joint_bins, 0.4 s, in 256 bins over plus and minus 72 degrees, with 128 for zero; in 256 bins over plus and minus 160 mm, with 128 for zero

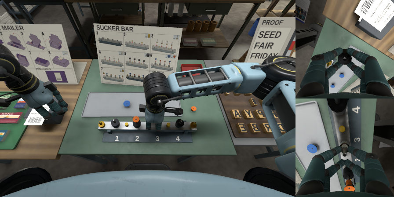R joints 83 25 -95 123 -100 88 106, 312 -25 86, -1 -1 -100, -99 13 0, 11, tips 19 -13 130, 19 14 130, -19 6 128, -19 -6 128. L joints 83 93 -79 135 -87 93 72, 332 328 164, 0 0 -100, 87 49 0, 8, tips 18 12 130, 19 -12 130, -19 -12 130, -19 11 130. Torso joints 735. Base. Head 0 57. Camera 123 2 561, 54 0 -84, 0 -100 0

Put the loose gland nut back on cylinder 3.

128 128 128 128 127 128 128 0 128 128 128 128 128 128 128 128 128 128 128 128 128 128 128 128 128 128 128 0 128 128 128 128 128 128 128 128 128 128 128 128 128 128 128 128 128 128
